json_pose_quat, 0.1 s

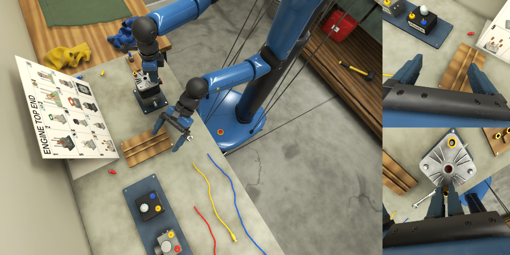R 482 197 175, 0 1 -100, -8 -100 -1, 12. L 449 445 127, 54 55 -65, 71 -70 0, 94. Base. Camera 398 713 853, -6 -39 -92, -100 8 3
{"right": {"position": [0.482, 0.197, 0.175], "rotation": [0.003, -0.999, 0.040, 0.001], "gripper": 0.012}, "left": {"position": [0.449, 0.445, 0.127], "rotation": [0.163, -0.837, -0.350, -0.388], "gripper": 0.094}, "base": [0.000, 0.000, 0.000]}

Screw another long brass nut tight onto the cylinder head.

{"right": {"rotation": [0.003, -0.981, 0.191, 0.001], "gripper": 0.007}}
